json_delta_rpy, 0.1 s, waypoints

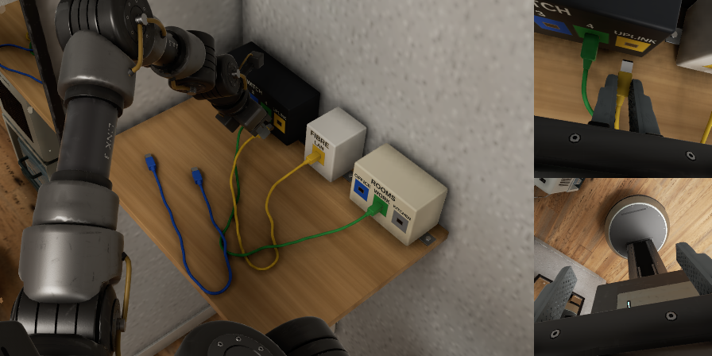R 312 50 364, 0 0 -100, 0 -100 0, 110. L 294 846 61, 39 31 -87, 63 -78 0, 14. Camera 275 -159 1002, 2 68 -73, 100 -2 2

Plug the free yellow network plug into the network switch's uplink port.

{"right": {"position": {"x": -0.3, "y": 0.7, "z": -0.9}, "rotation": {"roll": 0.0, "pitch": 0.0, "yaw": -0.8}}, "left": {"position": {"x": 11.2, "y": 8.2, "z": -2.1}, "rotation": {"roll": 0.0, "pitch": 0.1, "yaw": 0.8}, "grip": 0.00}}
